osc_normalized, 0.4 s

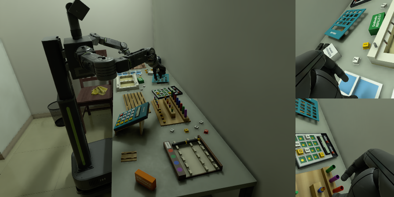R 473 -320 212, 0 0 -100, 91 42 0, 13, tips 12 21 104, 12 58 105, 6 36 62, -8 34 56, -18 33 50. L 509 433 91, -10 -8 -99, -69 73 1, 16, tips 13 -19 105, 13 -59 106, 5 -37 62, -8 -34 56, -18 -33 50. Base. Camera 28 -1350 640, 30 84 -45, 93 -36 -7

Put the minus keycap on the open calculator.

[0.000, -0.002, -0.001, 0.000, 0.000, 0.000, 0.67, 0.000, 0.000, 0.000, 0.000, 0.000, 0.000, 0.000, 0.000, 0.000, 0.000, 0.000, 0.000, 0.000, 0.000, 0.000, 0.114, -0.450, -0.118, -0.049, 0.074, -0.438, 0.61, 0.000, 0.000, 0.000, 0.000, 0.000, 0.000, 0.000, 0.000, 0.000, 0.000, 0.000, 0.000, 0.000, 0.000, 0.000, 0.000, 0.000, 0.000]
